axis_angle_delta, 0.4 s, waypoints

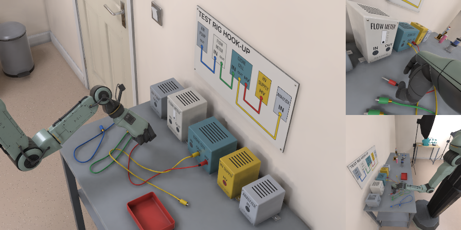R 618 -61 43, 24 8 -97, 34 -94 1, 16, tips 22 32 129, 23 81 130, 8 53 89, -13 48 80. Base. Camera -99 -1202 1366, 45 59 -67, 80 -60 1

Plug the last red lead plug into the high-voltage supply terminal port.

position: -0.2 0.6 -1.1; rotation: 0.25 -0.19 0.95 1.6; gripper: 1.6; thumb: 0.0 0.0 0.0; index: -0.1 0.0 0.0; middle: 0.0 0.0 0.0; ring: 0.0 0.0 -0.1
base: 0.0 0.0 0.0
